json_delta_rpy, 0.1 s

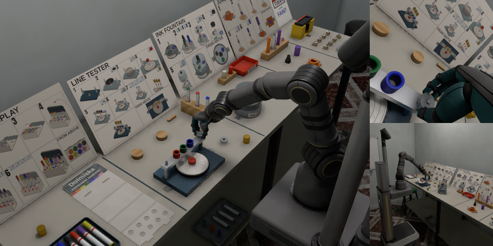R 490 35 933, -1 1 -100, 97 -25 -1, 19, tips 11 23 104, 21 55 105, 4 55 105. Base. Camera -228 975 1920, 50 -60 -62, -77 -64 -1

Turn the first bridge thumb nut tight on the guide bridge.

{"arm": {"position": {"x": 0.1, "y": 0.3, "z": 1.1}, "rotation": {"roll": 0.1, "pitch": 0.0, "yaw": -5.8}, "grip": 0.05}}
